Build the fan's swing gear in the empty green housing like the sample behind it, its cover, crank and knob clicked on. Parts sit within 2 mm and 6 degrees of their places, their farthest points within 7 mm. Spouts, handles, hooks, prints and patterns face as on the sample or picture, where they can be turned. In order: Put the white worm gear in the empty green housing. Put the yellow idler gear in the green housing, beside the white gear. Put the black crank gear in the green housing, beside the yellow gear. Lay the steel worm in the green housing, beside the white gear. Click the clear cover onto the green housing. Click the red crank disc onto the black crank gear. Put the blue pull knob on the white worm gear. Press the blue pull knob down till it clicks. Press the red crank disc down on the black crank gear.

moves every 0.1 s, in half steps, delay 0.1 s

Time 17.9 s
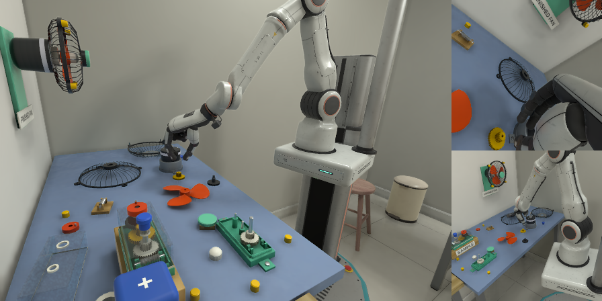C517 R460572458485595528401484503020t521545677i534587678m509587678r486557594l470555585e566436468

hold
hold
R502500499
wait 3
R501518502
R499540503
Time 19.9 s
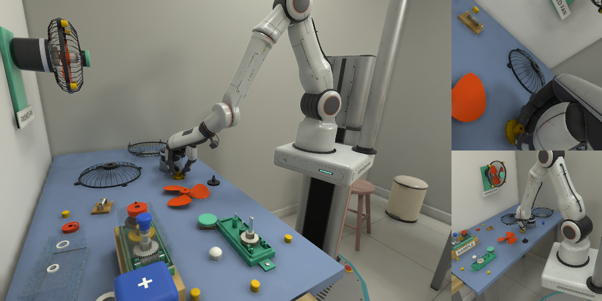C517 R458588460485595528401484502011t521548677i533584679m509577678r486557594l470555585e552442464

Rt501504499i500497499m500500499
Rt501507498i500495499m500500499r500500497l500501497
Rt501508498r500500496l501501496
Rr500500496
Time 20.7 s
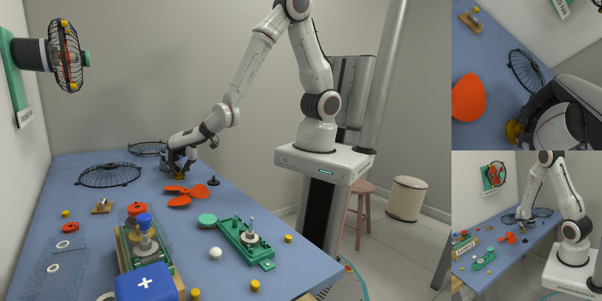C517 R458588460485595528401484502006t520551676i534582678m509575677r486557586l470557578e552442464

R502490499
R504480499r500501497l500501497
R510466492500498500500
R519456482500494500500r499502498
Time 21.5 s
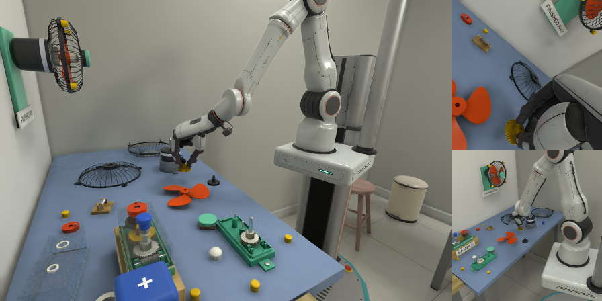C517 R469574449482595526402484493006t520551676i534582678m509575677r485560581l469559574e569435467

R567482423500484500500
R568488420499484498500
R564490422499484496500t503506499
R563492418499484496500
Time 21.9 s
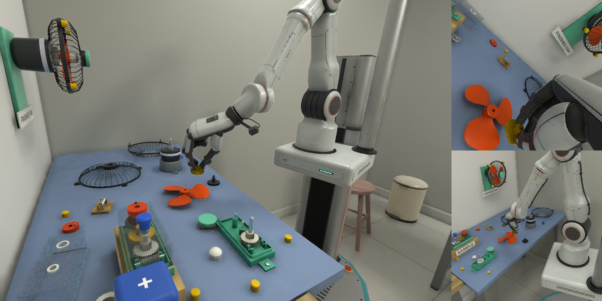C517 R481571434479595525403483482006t520551676i534582678m509575677r485560581l469559574e577433467

R559492415499484498500
R559492413499484498500
R554490411499484498500
R549490410499484496500
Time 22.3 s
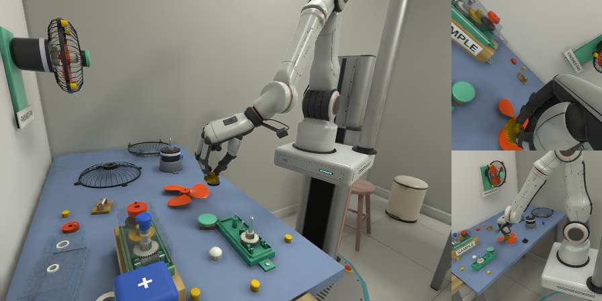C517 R494569415476594523406483471006t521551677i534583678m509575677r485560581l469559574e582432466

R548490407499482496500
R546492407497484499500
R545492405497484499500
R542494404499484498500
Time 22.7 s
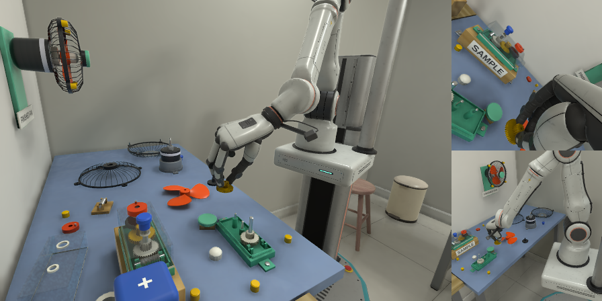C517 R506567393474595519410483459006t521551677i534583678m509575677r485560581l469559574e583433460

R539494408499484498500
R534496416497484499500
R526510434497486497500
R518526457497490497500
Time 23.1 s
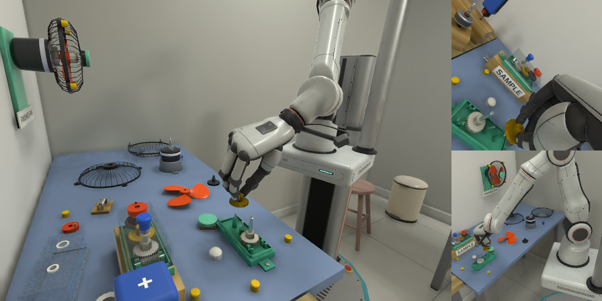C517 R513566376472595517415484450006t521551677i534583678m509575677r485560581l469559574e583435455

R507530478497494499500
R502524493
R501514502
hold
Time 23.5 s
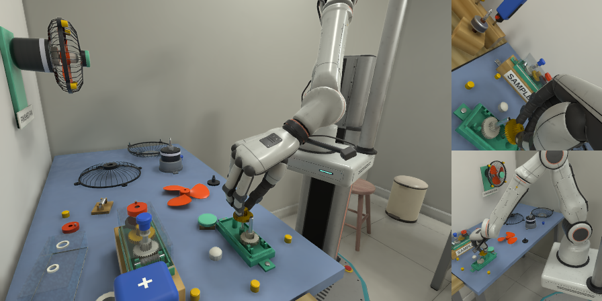C517 R514572371472595515417484447006t521551677i534583678m509575677r485560581l469559574e581437448

Rt504505499i498494499
hold
hold
hold
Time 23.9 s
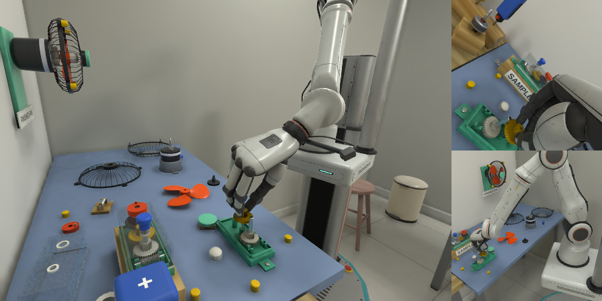C517 R514572372472595515417484447007t522551677i533583679m509575677r485560581l469559574e581437448

R499498503
R497498503
hold
Rt501506498
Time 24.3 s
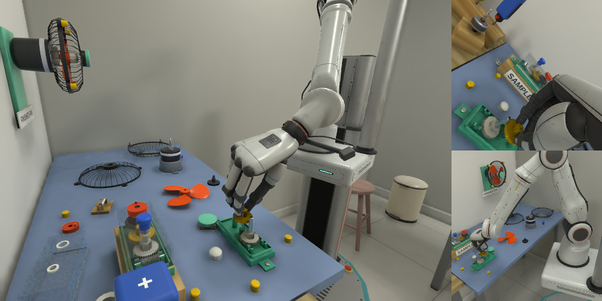C517 R514572372472595515417484447007t522551677i533583679m509575677r485560581l469559574e581437448

hold
hold
R499500503
R498506501
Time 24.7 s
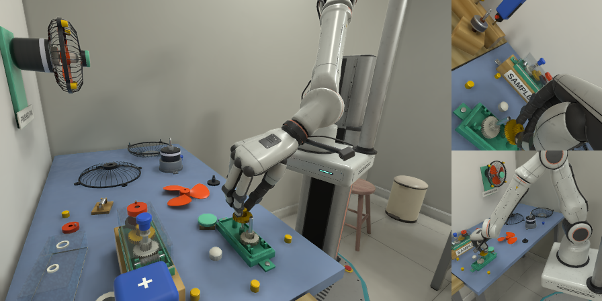C517 R514572372472595515417484447006t521551677i533583679m509575677r485560581l469559574e581437448

R496510501
R497510503
R499508503
R501508502
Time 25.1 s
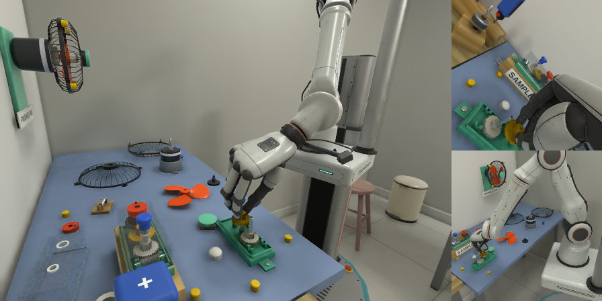C517 R513574372472595515417484447006t521551677i533583679m509575677r485560581l469559574e580438447

R501512502
R501516502
R501498502
Rt503505499i500496498
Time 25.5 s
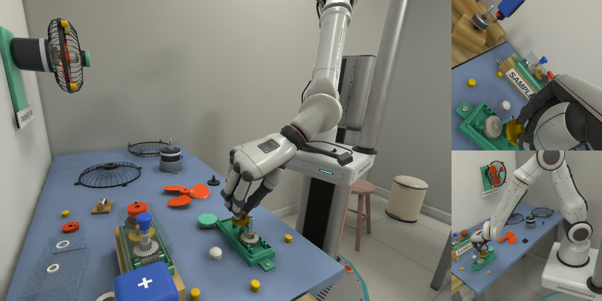C517 R513575372472595515417484447005t519551676i533582679m509575677r485560581l469559574e580438446

hold
hold
hold
hold
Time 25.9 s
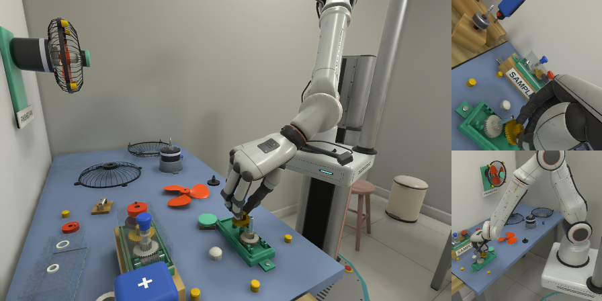C517 R513575372472595515417484447006t520551676i534582678m509575677r485560581l469559574e580438446

hold
R501498502
R503498501
R503502501
R501508502
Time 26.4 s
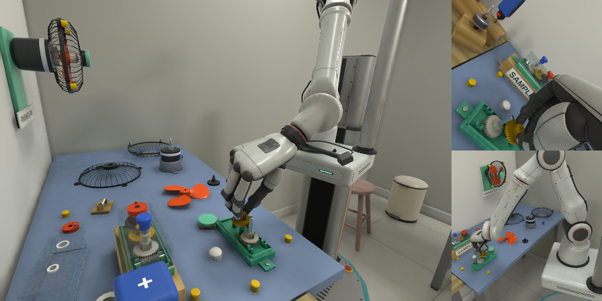C517 R514575372472595515417484447006t520551676i534583678m509575677r485560581l469559574e580438446

R499510503
R499512503
R501510502
R501510502
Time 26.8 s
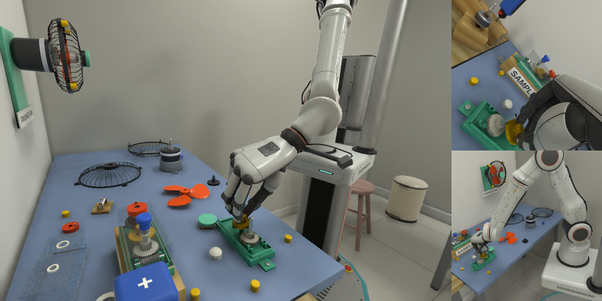C517 R514577372472595515417484447006t519551676i534582678m509575677r485560581l469559574e580439444

R499514503
R499512503
hold
hold
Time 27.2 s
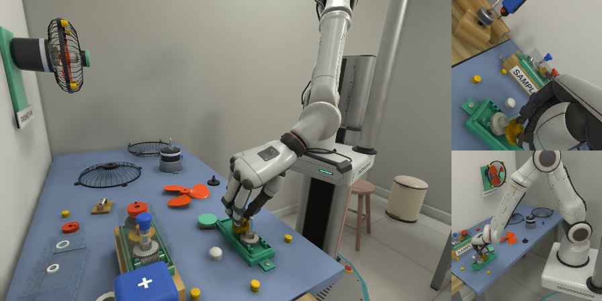C517 R514580371472595515417484447006t520551676i534582678m509575677r485560581l469559574e579440442

hold
Rt501505499i499497500
R499496503t500502500i500499500
Rt500499500i500500499
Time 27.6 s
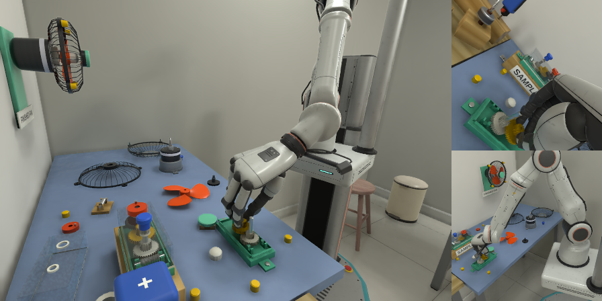C517 R514580371472595515417484447006t520551676i534582678m509575677r485560581l469559574e579440442

Rt500499500i500501499m500501500
Rt500498500i500502500m500503500
Rt500498500i500503500m500504500
Rt500497500i500503500m500504500
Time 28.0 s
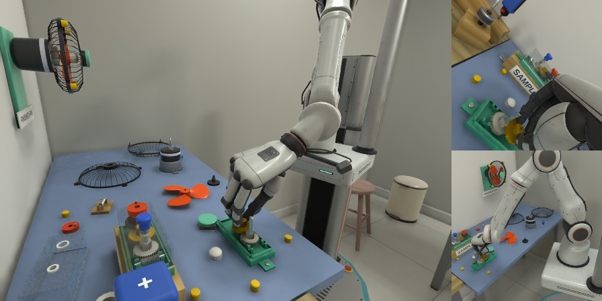C517 R514580372472595515417484447009t519549677i534584678m509576677r485560581l469559574e579440443

Rt501499500i500501500m500507501r500498503l500499502
Rm500506501r500498506l500500505
R499492503t501500500m500505501l500499505
R499484503t501500500l500500504
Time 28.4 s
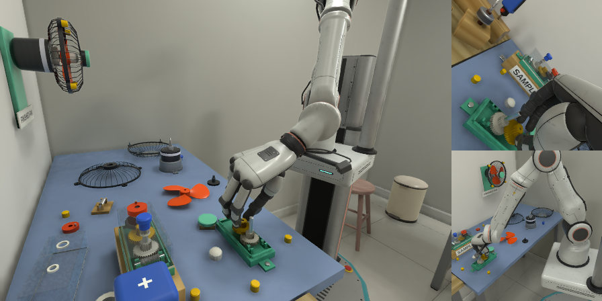C517 R514579372472595515417484447016t520547677i534586678m509583678r486558584l469558576e579440443

R495478510499506498500r500500503
R487474522499512498500l501500502
R478476538497520497500r500500503l501500502
R472486556494526496500r500500503l501500502
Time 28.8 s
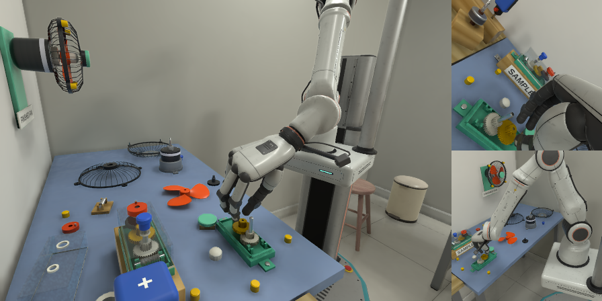C517 R512575374474595516414484451017t521547677i534586678m509585678r486558589l469558580e580438446

R469490565494532496500r500500503l500499502
R470490572494534496500r500500503
R475488574494536496500l501499501
R483490577494536496500l501499501
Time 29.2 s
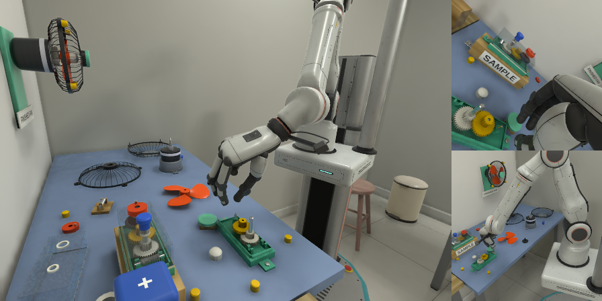C517 R506573389482597515404486475017t521547677i534586678m509585678r486558593l469557583e580436454

R490492579495536498500
R497492581495536498500l501499501
R502492583495536498500
R505492584495534498500
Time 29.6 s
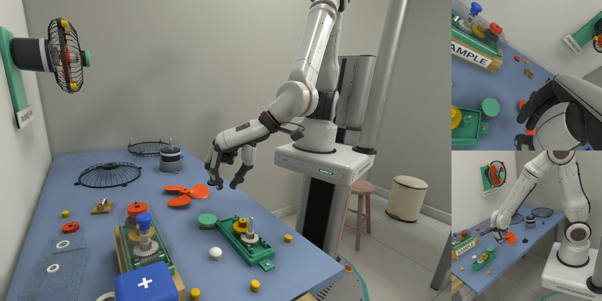C517 R504571403487598514401488499017t521547677i534586678m509585678r486558594l470556584e581434459

R505494584495534498500
R505494584496536500500
R500494584496536500500
R495494581494536500500
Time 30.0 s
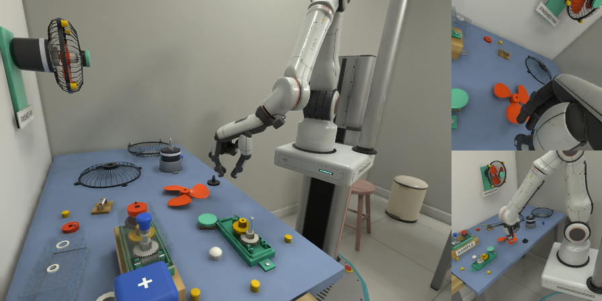C517 R505570421492599511404490525017t521547677i534586678m509585678r486558594l470555585e584432467

R487494578494534500500
R483496577494536502500
R477496573494536502500
R471496569496534501500
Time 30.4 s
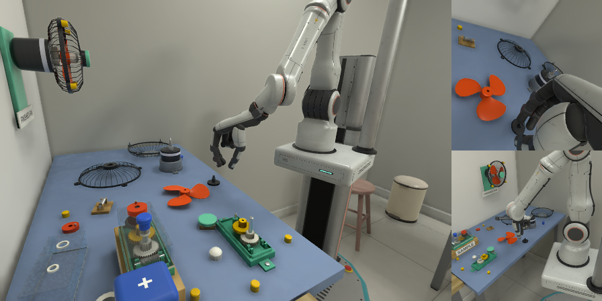C517 R503569440494600506416492553017t521547677i534586678m509585678r486558594l470555585e587431473

R472496560497530503500
R476502548497524503500
R483510534499518503500
R490516519501512502500
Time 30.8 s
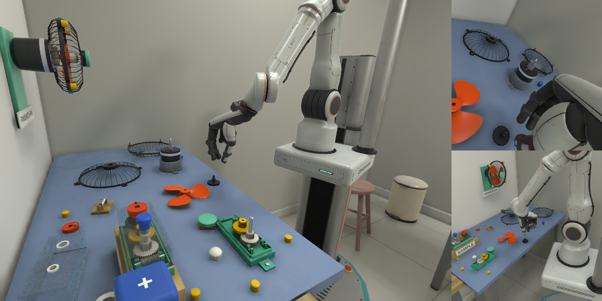C517 R497568451494600503427494568017t521547677i534586678m509585678r486558594l470555585e586431473

R496514506
R498508501501502502500
hold
hold
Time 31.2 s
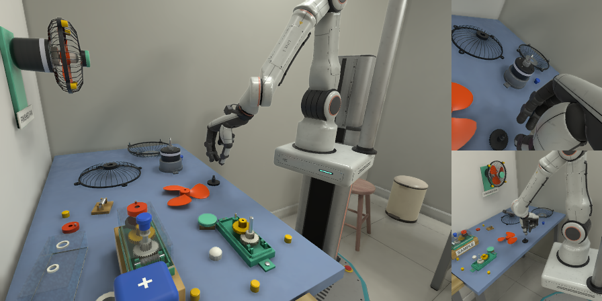C517 R496571453493600503431493572017t521547677i534586678m509585678r486558594l470555585e582432471

hold
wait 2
R503500501
hold
hold
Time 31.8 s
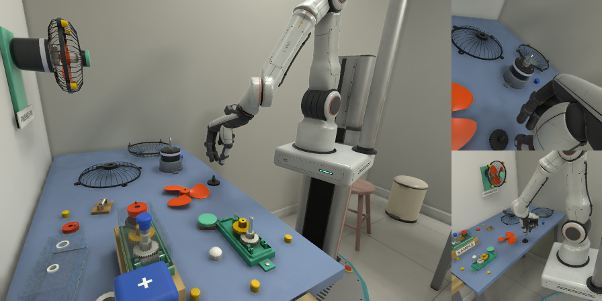C517 R496571453493600503431493572017t521547677i534586678m509585678r486558594l470555585e582432471

R500502500
R496520495
R493538492
R492552490
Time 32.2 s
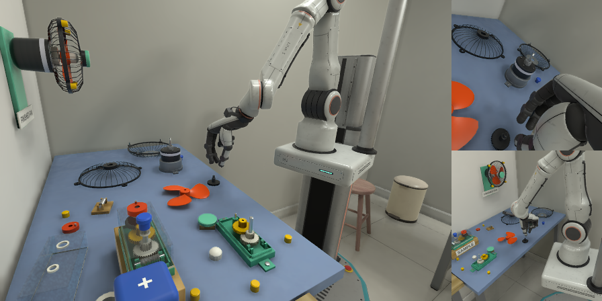C517 R495576452493600503431493572017t521547677i534586678m509585678r486558594l470555585e578433468

R493554492
R493546494
R497534497t500503500i499497500m500497500
R500522500t500505500i499495500m500495500
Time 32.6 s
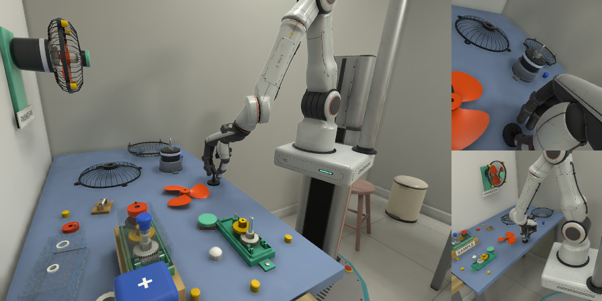C517 R494586451493600503431493572016t521548677i534585678m509585678r486558594l470555585e568436460

R501510502t500505500i500495500m500495500
R501502502t500505500i500495500m500495500
Rt501500500i500499500m500495500
Rm500495500
